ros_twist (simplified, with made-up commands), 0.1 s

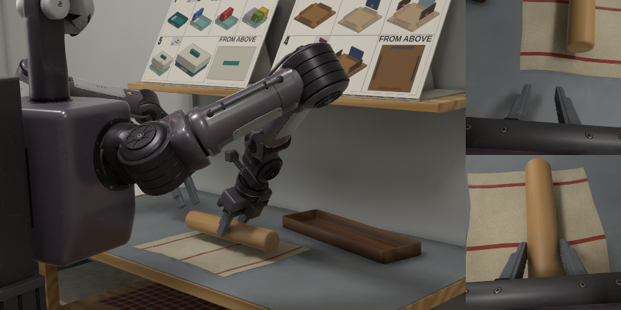R 481 -82 51, 20 56 -80, 97 -24 7, 45. L 591 130 63, -12 -52 -85, -98 22 0, 33. Base. Camera -882 -1075 521, 80 58 -18, 58 -81 -4

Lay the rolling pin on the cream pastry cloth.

right_twist: {linear: {x: -0.042, y: 0.065, z: -0.052}, angular: {x: 0.09, y: 0.18, z: 0.06}}
right_gripper: {position: 0.030}
left_twist: {linear: {x: 0.001, y: 0.005, z: -0.001}, angular: {x: 0.00, y: 0.00, z: 0.00}}
left_gripper: {position: 0.033}
cmd_vel: {linear: {x: 0.000, y: 0.000}, angular: {z: 0.00}}
